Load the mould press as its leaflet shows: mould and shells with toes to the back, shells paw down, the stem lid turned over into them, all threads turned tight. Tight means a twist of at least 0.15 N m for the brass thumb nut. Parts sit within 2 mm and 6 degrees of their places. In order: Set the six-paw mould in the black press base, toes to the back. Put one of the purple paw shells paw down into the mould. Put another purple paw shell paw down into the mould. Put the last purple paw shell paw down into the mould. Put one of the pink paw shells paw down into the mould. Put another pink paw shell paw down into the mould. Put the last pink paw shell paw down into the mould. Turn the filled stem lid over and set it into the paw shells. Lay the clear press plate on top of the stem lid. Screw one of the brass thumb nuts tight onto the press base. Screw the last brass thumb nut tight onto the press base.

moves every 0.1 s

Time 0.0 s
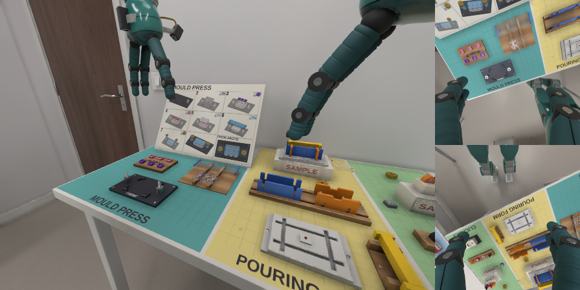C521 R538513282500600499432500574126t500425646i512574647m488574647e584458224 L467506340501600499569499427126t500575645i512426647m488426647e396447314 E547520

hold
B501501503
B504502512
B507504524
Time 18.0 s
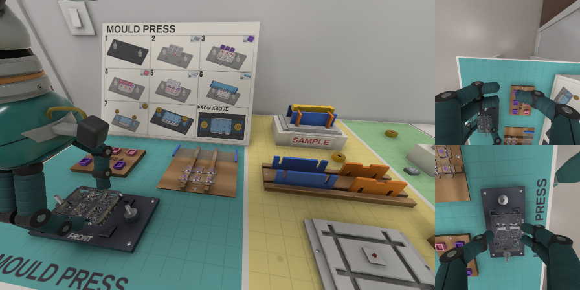C535 R455551286500600499484499401044t500469645i512530647m488530647e528479291 L411530311500600500516500599023t500520629i512481631m488481631e381477242 E488534

hold
hold
hold
R500503501500499500500
R500505503
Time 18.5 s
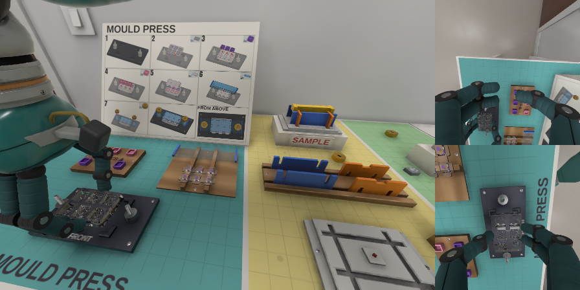C535 R455552286500600500485500401044t500469645i512530647m488530647e528480291 L411530311500600500516500599023t500520629i512481631m488481631e381477242 E488534

R500506503
R500505502
R500505501
R500505501
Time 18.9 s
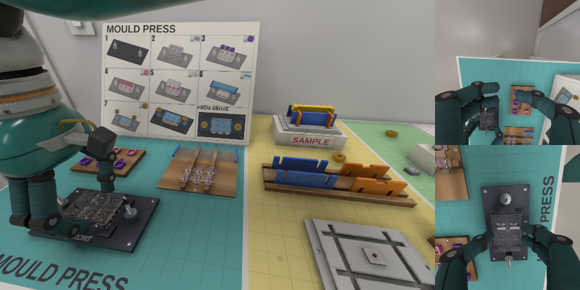C535 R455554287500600500485500401044t500469645i512530647m488530647e528481290 L411530311500600500516500599023t500520629i512481631m488481631e381477242 E488534

R500505500
R500504500
R500503500
R500503500
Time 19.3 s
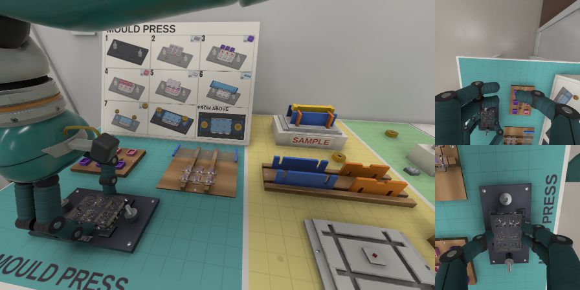C535 R455556287500600500485500401044t500469645i512530647m488530647e528482290 L411530311500600500516500599023t500520629i512481631m488481631e381477242 E488534

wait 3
Rt500507499i500495499m500495499
Rt500502500i500498500m500498500
Rt500499500i500501500m500501500
Rt500498500i500502500m500502500
Rt500497500i500503500m500503500
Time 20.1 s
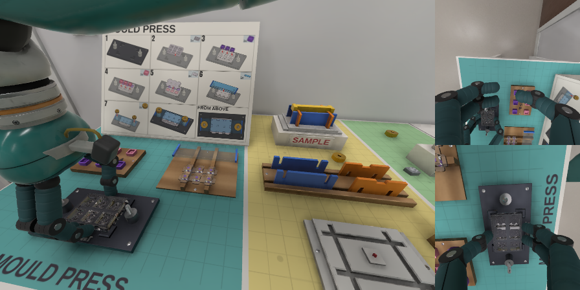C535 R455556287500600500485500401048t500467645i512532647m488532647e528483290 L411530311500600500516500599023t500520629i512481631m488481631e381477242 E488534

Rt500496500i500504500m500504500
Rt500493500i500507500m500507500
Rt500495500
hold
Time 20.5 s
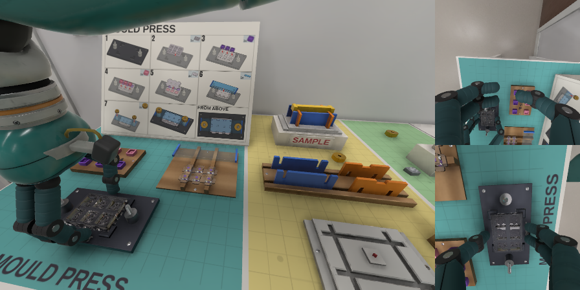C535 R455556287500600500485500401059t500461645i512537647m488537647e528483290 L411530311500600500516500599023t500520629i512481631m488481631e381477242 E488534

hold
R500498500
R500488500
R502477500500501499500t500496500i500504500m500504500 L502501500
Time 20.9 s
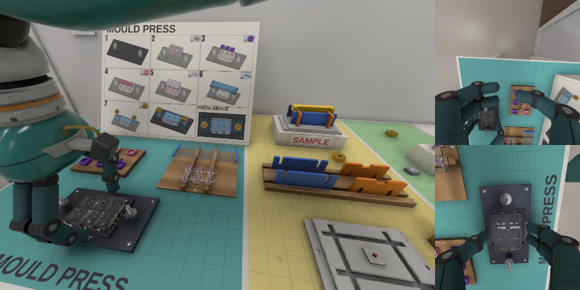C535 R455554287500600500485500401061t500460645i512539647m488539647e528482290 L411530311500600500516500599023t500520629i512481631m488481631e381477242 E488534

R512470502500510499500t500491500i500509500m500509500 L512505501
R525469504500520500500 L525512502
R540476507500532500500 L540518503
R550485507500540500500e549490516 L551522503
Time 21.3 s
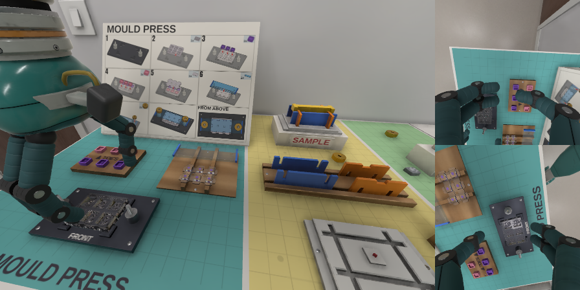C535 R465542289500600500458500409078t500452645i512547647m488547647e539476295 L421534311500600500516500599023t500520629i512481631m488480631e385481246 E488534

R554490508499543500500t500499500e553492513 L556524503
R555490508499544500500 L555525504
R555490508499545499500 L548525503
R554490508499545499500 L539525502
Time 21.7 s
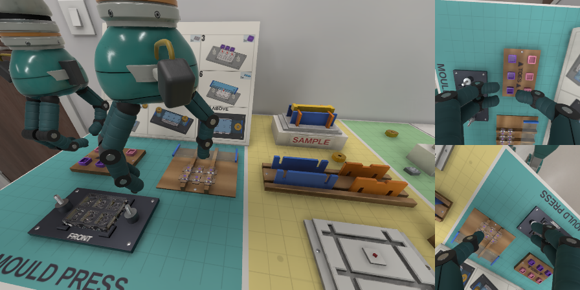C535 R488537292500600500411500454079t500451645i512547647m488547647e562473299 L444545312500600500516500599023t500520629i512480631m488480631e396488255 E488534

R551491507500542499500 L524524501
R546492507500538500500 L510521501
R535494505500529500500 L502513500
R523496503499519499500 L500504500
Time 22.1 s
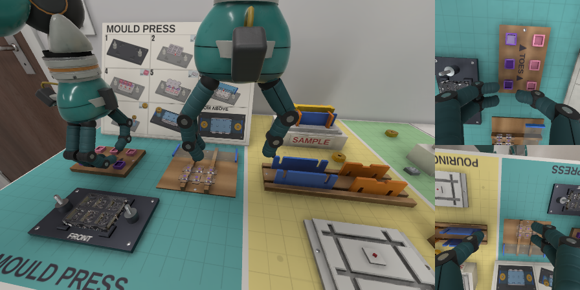C535 R508534294500600500400500507079t500451645i512547647m488547647e582470297 L450553313500600499516500599023t500520629i512480631m488480631e400493257 E488534

R511498501499509499500
hold
hold
hold
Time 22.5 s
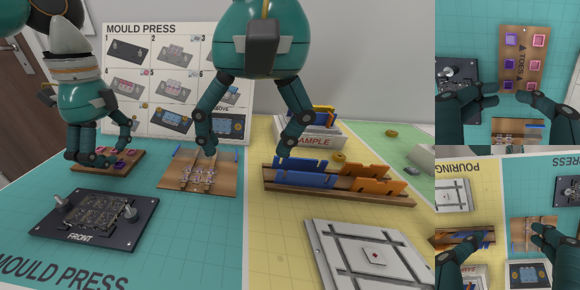C535 R511533295500600499401500515079t500451645i512547647m488547647e585470296 L450553313500600500516500599023t500520629i512480631m488480631e400493257 E488534

L499508501
L499516501
L500518500
L500513500
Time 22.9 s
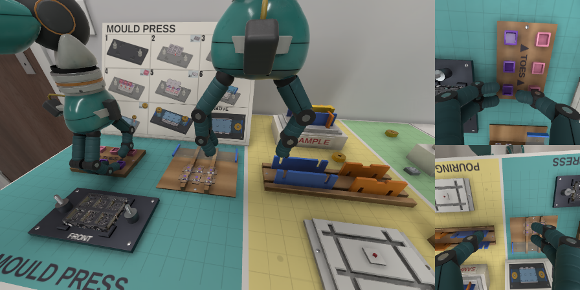C535 R511533295501600499401501515079t500451645i512547647m488547647e585470296 L450558313500600500516500599023t500520629i512480631m488480631e401495256 E488534

hold
L500502500
Lt500496500i500504500m500504500
Lt500495500i500505500m500505500
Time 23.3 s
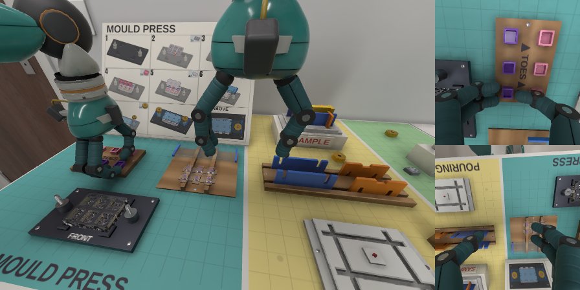C535 R511533295501600500401501515079t500451645i512547647m488547647e585470296 L450560313501600500516500599021t500519629i512481631m488481631e401496256 E488534

Li500505500m500505500
Lt500497500i500505500m500505500
Lt500497500i500505500m500505500
Lt500502500i500501500m500501500
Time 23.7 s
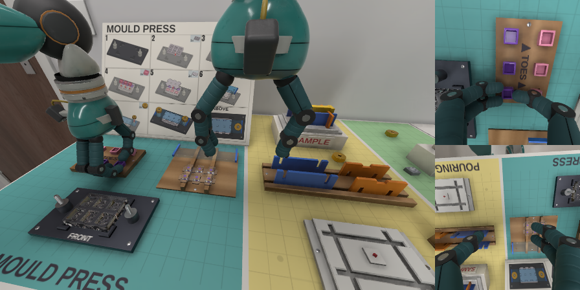C535 R511533295501600499401501515079t500451645i512547647m488547647e585470296 L450560313501600500516500599012t500516630i512486631m488486631e401496256 E488534

Lt500500499i500501499m500501499
Lt500497498i500502498m500502498
L500499501t500495497i500503498m500503498
L500495500t500496498
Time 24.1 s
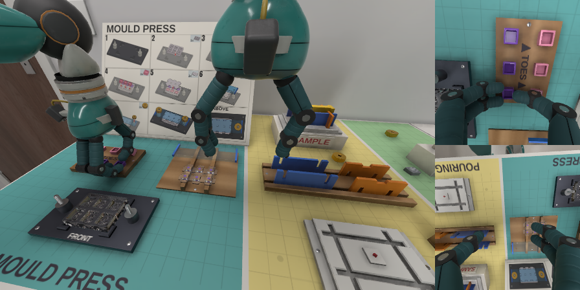C535 R511533295501600499401501515079t500451645i512547647m488547647e585470296 L450560313500600500516500599012t500516629i512487630m488487630e401496256 E488534

L500490500t500495498i500504498m500504499
L500481500
L502473496
L508475480500500501500
